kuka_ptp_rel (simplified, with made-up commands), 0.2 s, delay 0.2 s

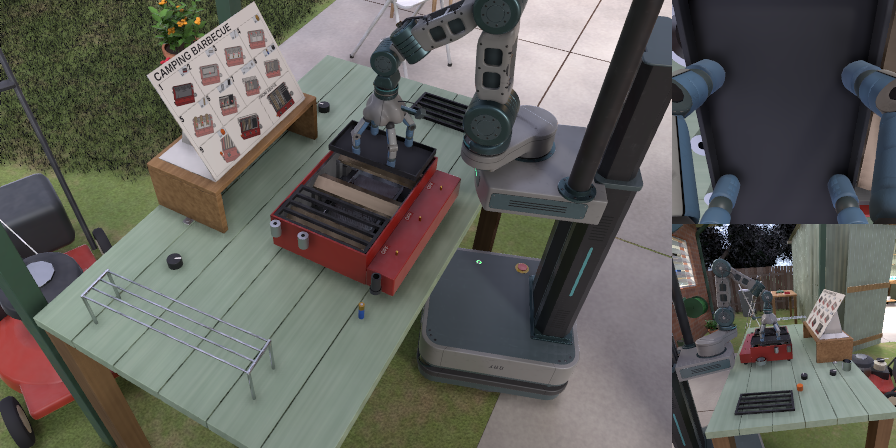R joints -48 60 -2 136 0 46 -38, 427 70 165, 0 0 -100, 90 43 0, 124, tips 0 -72 161, 71 0 161, 0 71 161, -72 0 161. Torso joints 584. Base. Camera 293 1326 1167, 14 -68 -72, -98 -20 -1

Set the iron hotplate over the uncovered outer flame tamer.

PTP_REL {A1 0.63, A2 -0.78, A3 2.67, A4 -0.12, A5 -0.10, A6 -1.13, A7 0.23}
GRIP(160.4)
